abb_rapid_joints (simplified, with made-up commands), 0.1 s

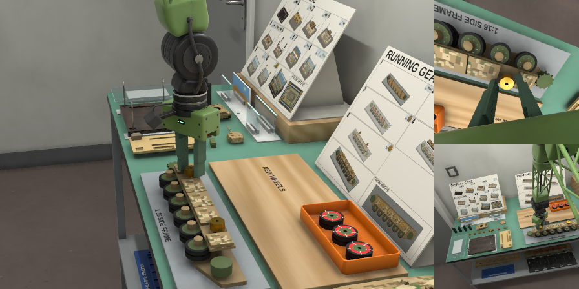R joints -4 60 110 -1 10 -27, 806 52 59, 0 0 -100, -53 85 0, 34. Torso joints 858. Base. Camera 559 -1020 580, 25 89 -39, 96 -27 0
MoveAbsJ [-4.1,59.8,109.9,-0.6,10.2,-27.4], v10, fine, tool0;
g_MoveTo 34.0;
Set_torso [858.0];
Set_base [0.0,0.0,0.0];

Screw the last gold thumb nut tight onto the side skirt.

MoveAbsJ [-4.0,59.8,110.0,-0.6,10.2,-46.4], v10, fine, tool0;
